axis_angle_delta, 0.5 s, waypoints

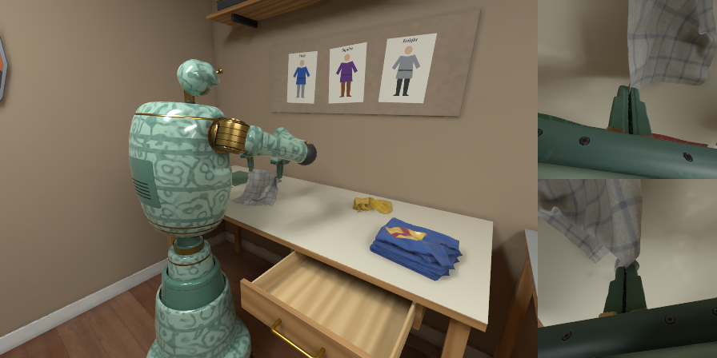R 513 -80 947, 1 9 -100, 100 -1 1, 1. L 522 136 947, 0 -10 -99, -100 0 0, 2. Base. Camera -503 -886 1320, 72 63 -29, 65 -76 -1

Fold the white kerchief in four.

right position: -4.1 -0.1 8.6; rotation: 0.59 -0.79 -0.18 6.9; gripper: 0.0
left position: -4.2 0.1 8.7; rotation: -0.60 -0.78 0.15 7.3; gripper: 0.0
base: 0.0 0.0 0.0
